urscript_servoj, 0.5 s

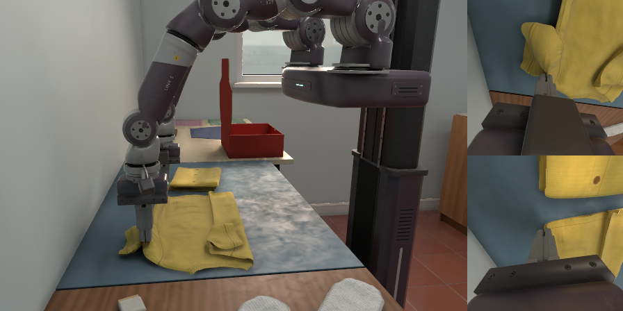R joints -16 73 16 66 0 24 -73, 503 -63 45, 1 0 -100, -100 0 -1, 4. L joints 8 73 16 62 0 28 -99, 528 256 54, 0 0 -100, -100 1 0, 2. Torso joints 845. Base. Camera 451 970 403, -14 -96 -25, -99 14 1
servoj([-0.2787, 1.2816, 0.2735, 1.1560, -0.0053, 0.4204, -1.2823]) # right
rq_move(245) # right
servoj([0.1434, 1.2781, 0.2838, 1.0866, 0.0063, 0.4885, -1.7300]) # left
rq_move(250) # left
set_torso([0.845])
set_base([0.000, 0.000, 0.0000])

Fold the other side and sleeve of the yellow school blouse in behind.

servoj([-0.2879, 1.1666, 0.3451, 1.2909, 0.0033, 0.2876, -1.2815]) # right
rq_move(253) # right
servoj([0.1462, 1.1274, 0.3693, 1.2514, -0.0158, 0.3454, -1.7128]) # left
rq_move(255) # left
set_base([0.000, 0.000, -0.0001])
